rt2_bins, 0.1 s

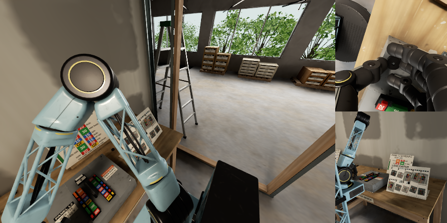R 356 289 115, 0 -1 -100, 93 37 0, 17, tips 0 -17 175, 30 2 173, 0 24 178, -30 3 173. Base. Camera -13 128 836, 44 -70 -56, -84 -54 0

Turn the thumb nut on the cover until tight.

0 128 128 128 128 128 88 250 128 128 129 128 128 128 128 128 128 128 128 128 128 128 128
